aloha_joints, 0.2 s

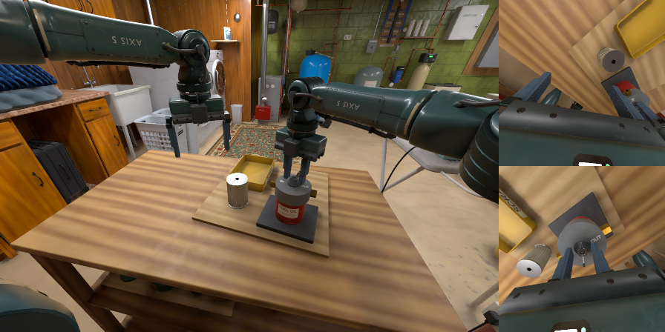R joints 109 -5 -107 48 -63 90 -105, 546 37 165, -1 0 -100, -43 -90 1, 34. L joints -38 144 43 86 -50 85 -113, 487 264 243, 1 1 -100, 59 -80 0, 110. Torso joints 255. Base. Camera 115 27 446, 82 26 -51, 30 -95 0
[-0.659, 2.510, 0.743, 1.500, -0.873, 1.480, -1.975, 1.00, 1.906, -0.093, -1.865, 0.829, -1.102, 1.576, -1.829, 0.31, 0.255, 0.000, 0.000, 0.000]

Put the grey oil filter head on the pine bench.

[-0.659, 2.510, 0.743, 1.500, -0.873, 1.480, -1.976, 1.00, 1.907, -0.094, -1.864, 0.827, -1.101, 1.579, -1.830, 0.00, 0.255, 0.000, 0.000, 0.000]
